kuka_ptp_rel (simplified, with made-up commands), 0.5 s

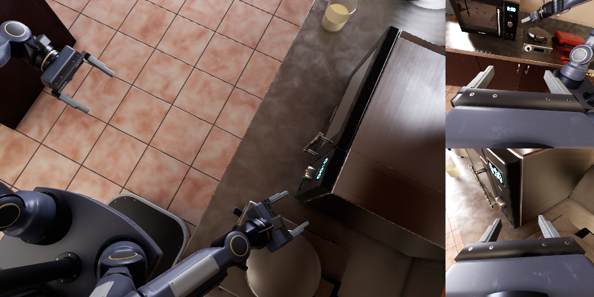R joints 59 -10 21 121 79 -3 83, 410 -507 1131, 69 -47 -54, -52 -85 7, 80. L joints -2 19 -9 95 52 81 71, 449 88 1179, -3 -94 -35, -100 0 8, 110. Torso joints 542. Camera 281 -371 1981, 22 11 -97, 46 -89 0

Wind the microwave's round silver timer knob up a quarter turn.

R: PTP_REL {A1 -9.33, A2 13.09, A3 15.05, A4 -1.68, A5 1.86, A6 -46.08, A7 1.51}
R: GRIP(71.2)
L: PTP_REL {A1 0.01, A2 0.00, A3 0.00, A4 -0.05, A5 -0.01, A6 0.04, A7 0.03}
